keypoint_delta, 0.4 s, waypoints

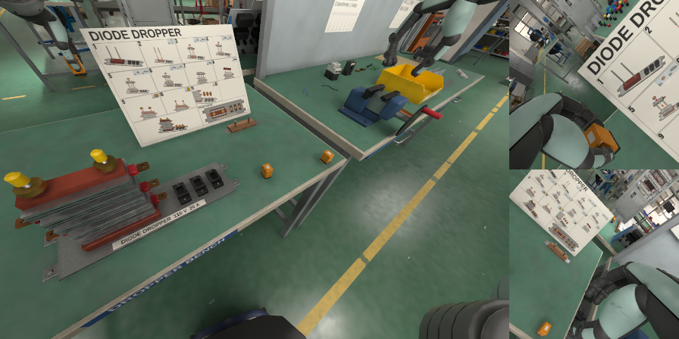R 261 78 320, 1 100 -1, -48 1 88, 32, tips 12 17 104, 20 62 105, 5 62 105. L -388 174 428, 1 100 -1, 59 -1 -81, 22, tips 13 -22 104, 19 -57 105, 6 -57 105. Base. Camera 397, 7 76 65, 100 -10 0

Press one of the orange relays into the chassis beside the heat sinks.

R508496489500501499496499506t500500500i500500500 L507491489490500515508499491t503474490i499512496m499514495 B418474502
